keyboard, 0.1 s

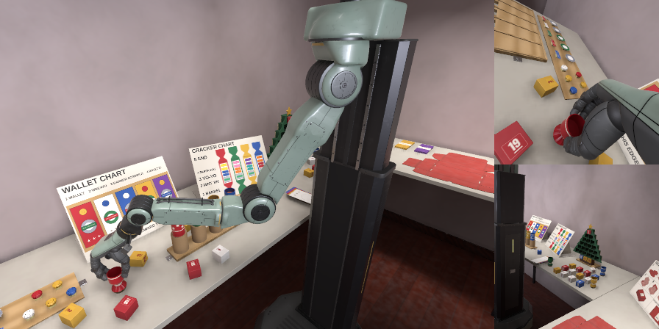R -438 655 606, 0 100 0, -100 0 3, 39, tips 19 25 149, 31 83 150, 8 84 149, -14 49 78. Base. Camera 727, -1 42 91, 100 2 0

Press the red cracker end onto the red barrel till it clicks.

> r3 x16 thumb 0 2 -1 index 0 -2 -1 middle 0 -2 -1 ring 0 0 -2
